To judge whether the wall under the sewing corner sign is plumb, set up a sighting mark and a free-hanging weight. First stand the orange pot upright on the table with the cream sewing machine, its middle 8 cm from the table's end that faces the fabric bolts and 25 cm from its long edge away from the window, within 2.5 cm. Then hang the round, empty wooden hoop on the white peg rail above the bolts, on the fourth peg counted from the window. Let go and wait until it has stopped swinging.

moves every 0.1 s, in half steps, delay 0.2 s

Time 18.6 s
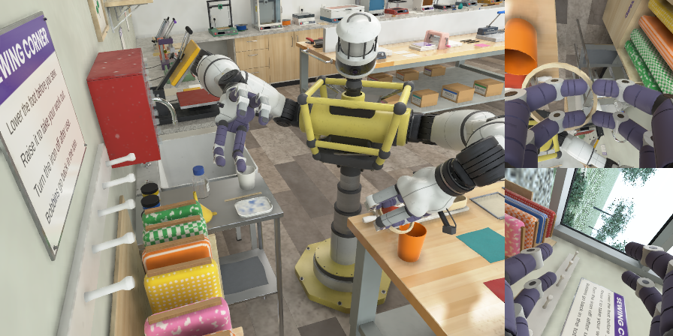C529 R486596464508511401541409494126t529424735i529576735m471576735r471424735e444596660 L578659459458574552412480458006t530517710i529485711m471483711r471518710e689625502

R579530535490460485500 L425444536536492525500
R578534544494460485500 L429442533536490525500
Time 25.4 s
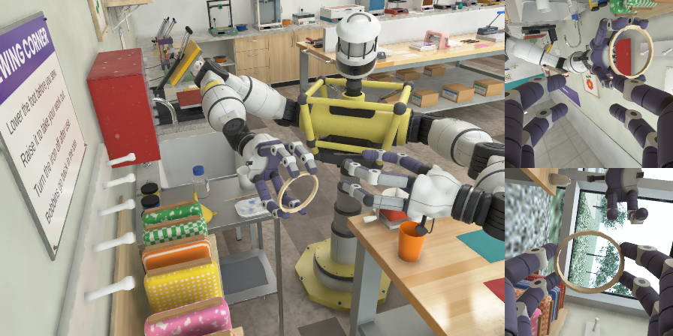C529 R517632451544514411519402494106t530433734i529565735m471568735r471435735e452602639 L560619454427500568433483428079t530552735i529447734m471447735r471553735e678646496

R415512431504542500500e485572453
R410506436502542501500e487578449
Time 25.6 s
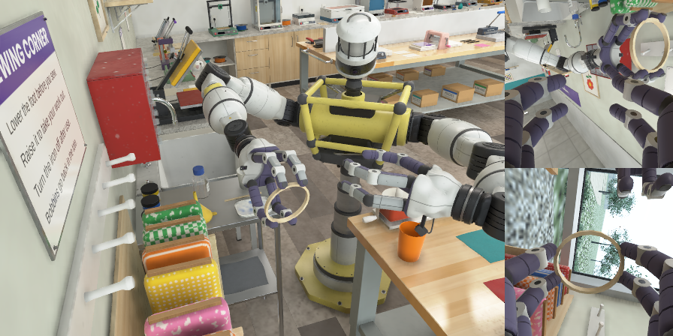C529 R506634441529517406519402488106t530433734i529565735m471568735r471435735e453606633 L560619454427500568433483428080t530552735i529447734m471447735r471553735e677646496

R408502439498542499500e496572450
R410500447497542501500e508560449
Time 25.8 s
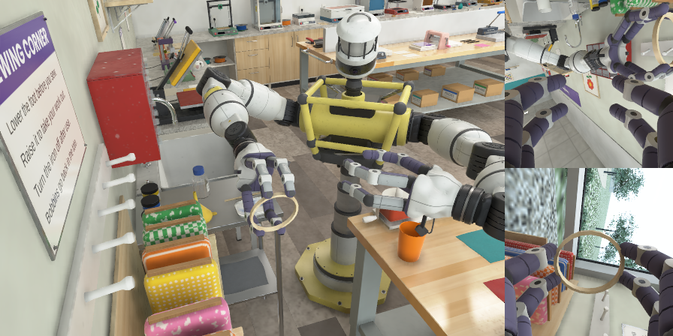C529 R499635436520518404518403485106t530433734i529565735m471568735r471435735e453609631 L560619454427500568433483428080t530552735i529447734m471447735r471553735e677646496

R413494455496544500500e516550452
R413490463494544499500e523540451
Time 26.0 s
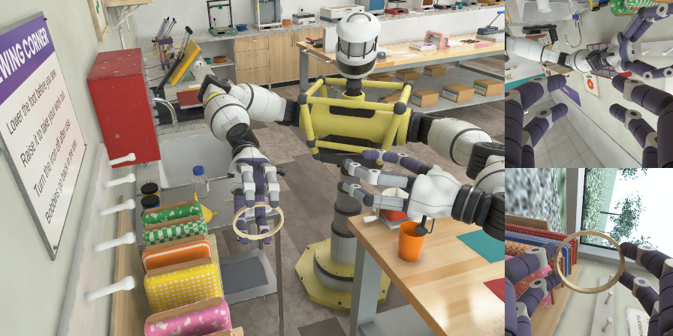C529 R489635429506519402516403482106t530433734i529565735m471568735r471435735e454614626 L560619454427500568433483428080t530552735i529447734m471447735r471553735e677646496

R414488472491544500500e530528455
R418486479491542500500
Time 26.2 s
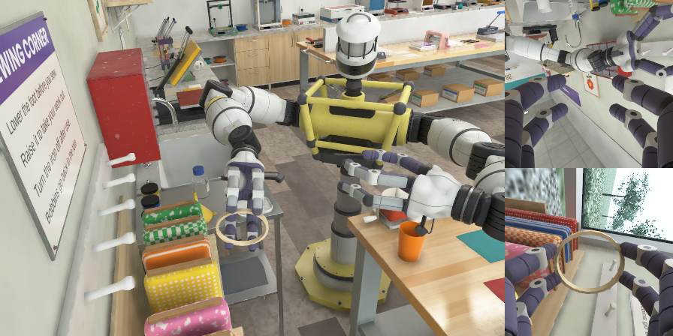C529 R479635424492519402513403480106t530433734i529565735m471568735r471435735e456619621 L560619454427500569432483428080t530552735i529447734m471447735r471553735e677646496

R423482486489542499500
R428478494488542500500
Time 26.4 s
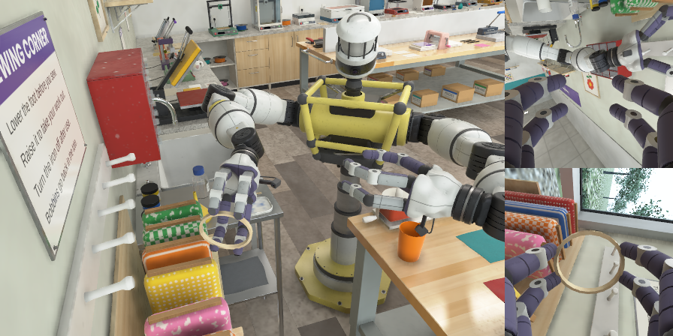C529 R470633421479517404510402481106t530433734i529565735m471568735r471435735e459621617 L560619454427500568433483428080t530552735i529447734m471447735r471553735e677646496

R435478502486542501500e548510456
R438476509486542501500e551506458
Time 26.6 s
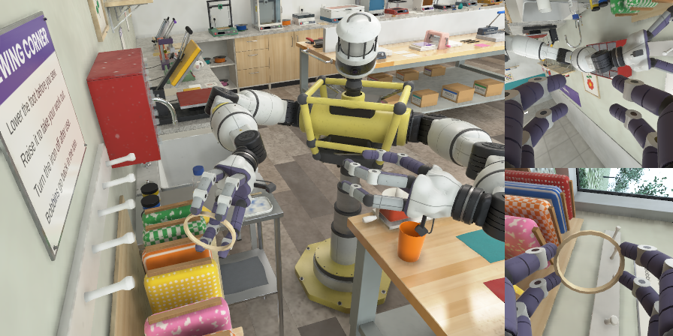C529 R461632420466515407506402482106t530433734i529565735m471568735r471435735e462623613 L560619454427500569432483428080t530552735i529447734m471447735r471553735e677646496

R444472514484542500500e555508460
R449472522485540498500e553510459
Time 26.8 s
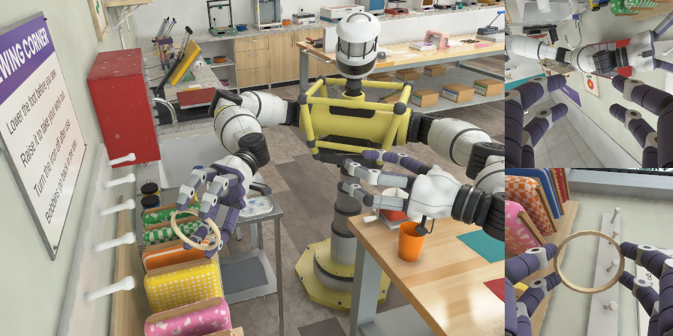C529 R454629420453511412504401485106t530433734i529565735m471568735r471435735e467624609 L560619454427500569432483428080t530552735i529447734m471447735r471553735e677646496

R458476522487536499500e550512464
R465478522488530500500e545508468
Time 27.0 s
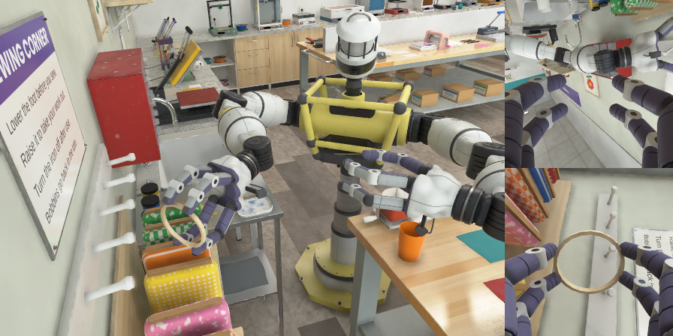C529 R445625422439506421501400491106t530433734i529565735m471568735r471435735e474625603 L560619454427500569432483428080t530552735i529447734m471447735r471553735e677646496

R476484519490524501500
R484490512495516502500
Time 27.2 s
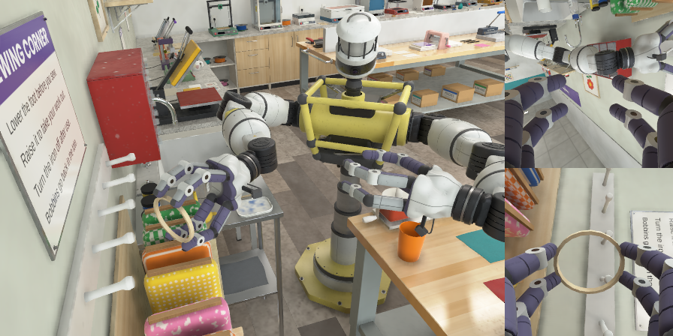C529 R442624424433504426500400495106t530433734i529565735m471568735r471435735e476625602 L560619454427500569433483428080t530552735i529447734m471447735r471553735e677646496

R492496507496510503500
R495498504497506501500
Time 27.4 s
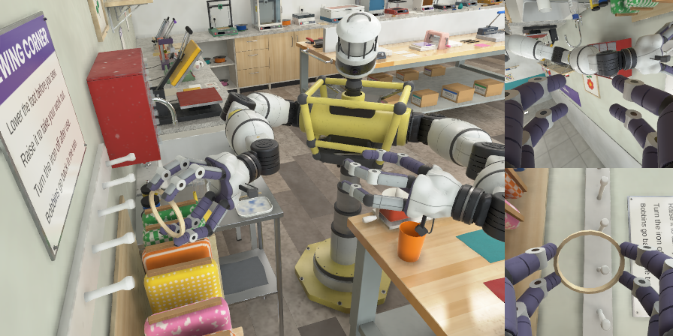C529 R439621426427502432499400498106t530433734i529565735m471568735r471435735e479626600 L560619454427500569433483428080t530552735i529447734m471447735r471553735e677646496

hold
hold
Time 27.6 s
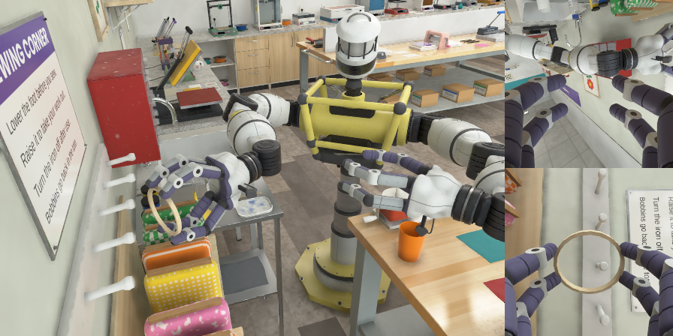C529 R438621427425501434500400499106t530433734i529565735m471568735r471435735e481626599 L560619454427500569433483428080t530552735i529447734m471447735r471553735e677646496

hold
R495498497
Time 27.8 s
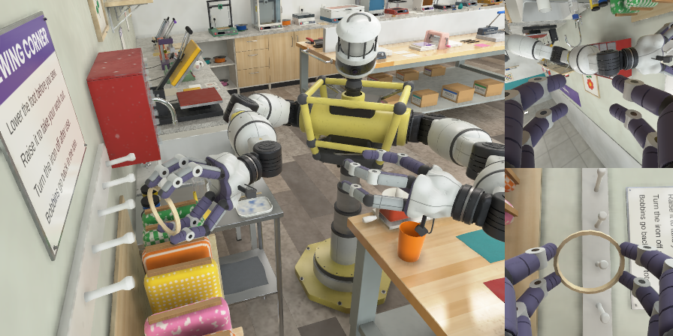C529 R437621428424500435500400500106t530433734i529565735m471568735r471435735e481627598 L560619454427500568433483428080t530552735i529447734m471447735r471553735e677646496

R486498497
R472498496500502500500
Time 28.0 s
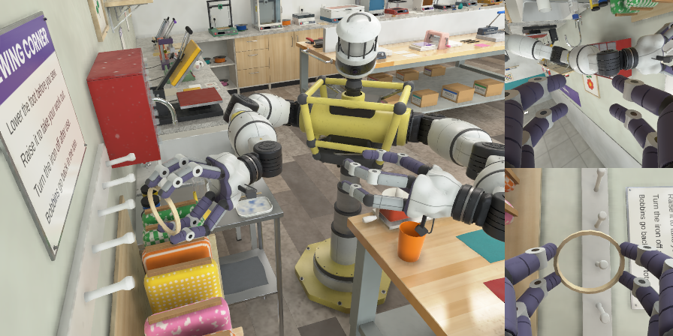C529 R437621428424500435500400500106t530433734i529565735m471568735r471435735e481627598 L560619454427500568433483428080t530552735i529447734m471447735r471553735e677646496

R460496494
R450496490500502500500
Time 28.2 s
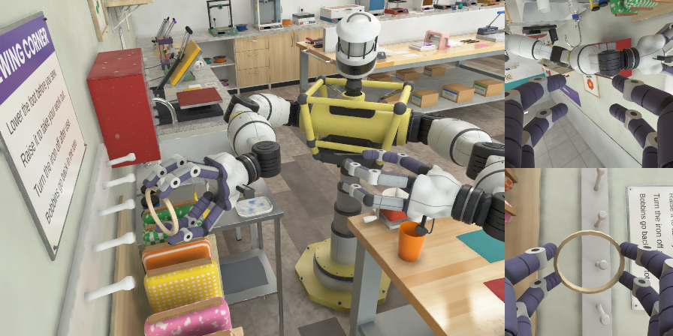C529 R436621427424500435500400500106t530433734i529565735m471568735r471435735e482627598 L560619454427500568433483428080t530552735i529447734m471447735r471553735e677646496

R444498489
R442502488
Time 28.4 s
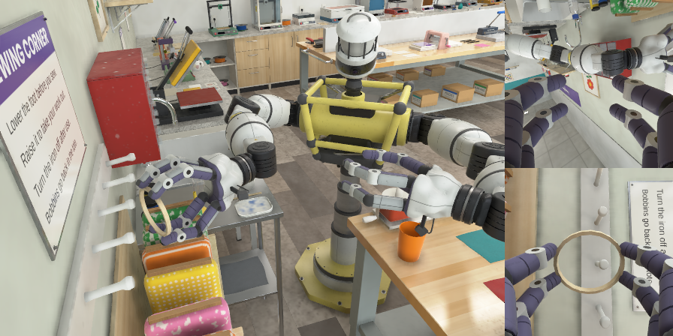C529 R431620426423501436499400500106t530433734i529565735m471568735r471435735e482629597 L560619454427500568433483428080t530552735i529447734m471447735r471553735e677646496

R442502488499500502500
R450504488
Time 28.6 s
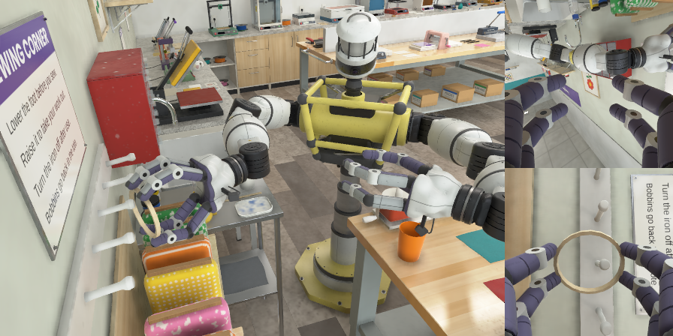C529 R424620425423501437499400499106t530433734i529565735m471568735r471435735e484632595 L560619454427500568433483428080t530552735i529447734m471447735r471553735e677646496

R458510488
R470514492
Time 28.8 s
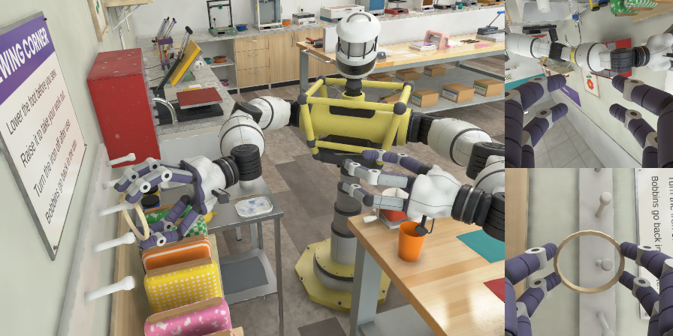C529 R418620423422501437499400499106t530433734i529565735m471568735r471435735e485635593 L560619454427500568433483428080t530552735i529447734m471447735r471553735e677646496

R477516496e502506497
R488518498e497504501
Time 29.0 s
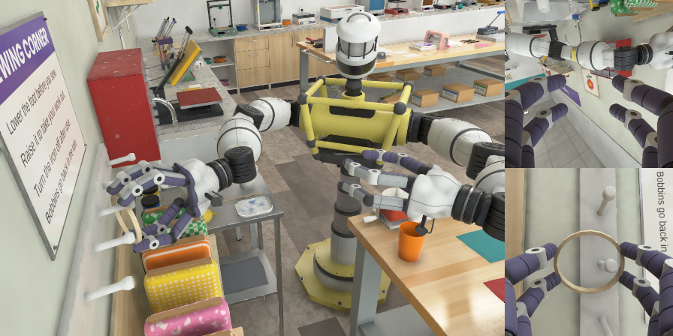C529 R415622422422501437499400499106t530433734i529565735m471568735r471435735e486636593 L560619454427500568433483428080t530552735i529447734m471447735r471553735e677646496

R496516500
R500514500
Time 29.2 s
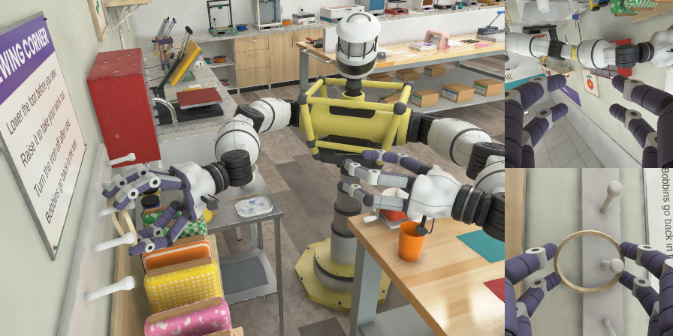C529 R413623422423500437500400500106t530433734i529565735m471568735r471435735e486637592 L560619454427500568433483428080t530552735i529447734m471447735r471553735e677646496

R500506500t500506499i500491499m500490499r500509499 L500500500
R500502500t500502500i500497500m500497500r500503500
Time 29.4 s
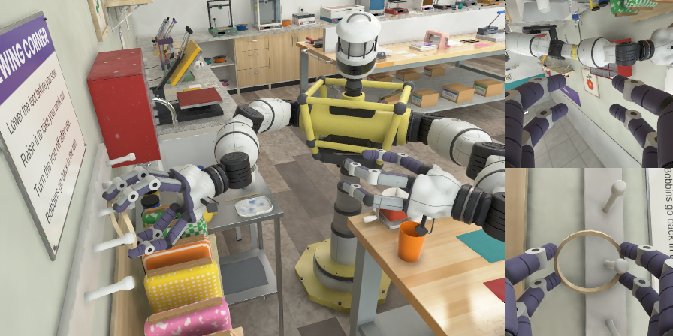C529 R413625422423500437500400500106t530433734i529565735m471568735r471435735e486637592 L560619454427500568433483428080t530552735i529447734m471447735r471553735e677646496

Rt500499500i500501500m500501500r500499500
Rt500497500i500503500m500503500r500497500
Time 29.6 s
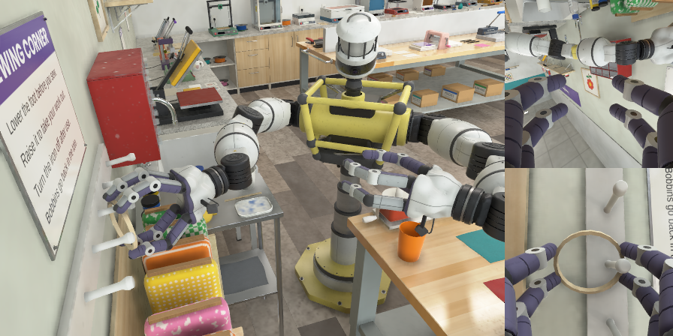C529 R413625422423500437500400500106t530433734i529565734m471568735r471435734e485638592 L560619454427500568433483428080t530552735i529447734m471447735r471553735e677646496

Rt500495500i500505500m500505500r500495500
Rt500486500i500515500m500514500r500484500
Rt500489500m500511500r500487500
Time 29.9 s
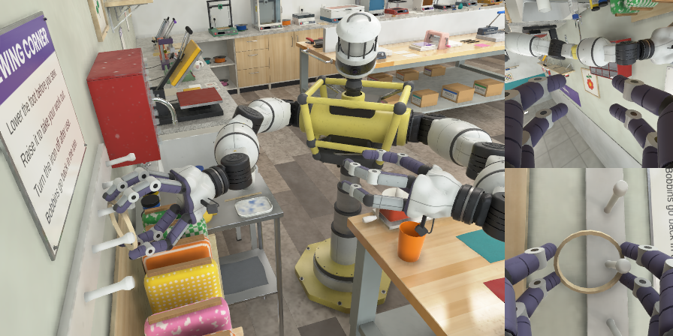C529 R413625422423500437500400500111t530431734i529567735m471570735r471433735e485638592 L560619454427500568433483428080t530552735i529447734m471447735r471553735e677646496

Ri500509500m500506500
Rt500499500i500502500r500498500
